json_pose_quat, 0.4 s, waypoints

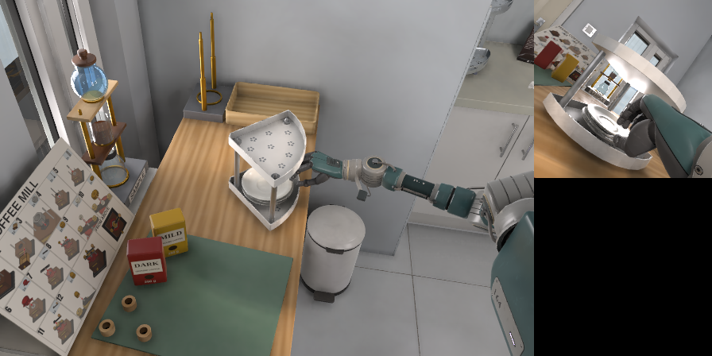R 437 -548 68, 72 -7 -69, 68 -7 73, 17, tips 15 30 124, 21 62 125, 6 61 125, -12 63 122, -28 65 110. Base. Camera 528 436 993, 0 -73 -69, -100 -5 5
{"arm": {"position": [0.437, -0.548, 0.068], "rotation": [0.293, 0.682, 0.615, 0.264], "gripper": 0.017, "thumb": [0.015, 0.030, 0.124], "index": [0.021, 0.062, 0.125], "middle": [0.006, 0.061, 0.125], "ring": [-0.012, 0.063, 0.122], "little": [-0.028, 0.065, 0.110]}, "base": [0.000, 0.000, 0.000]}

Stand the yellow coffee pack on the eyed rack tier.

{"arm": {"position": [0.411, -0.545, 0.070], "rotation": [0.293, 0.682, 0.615, 0.265], "thumb": [0.015, 0.031, 0.124], "middle": [0.005, 0.062, 0.125], "ring": [-0.012, 0.064, 0.122]}}
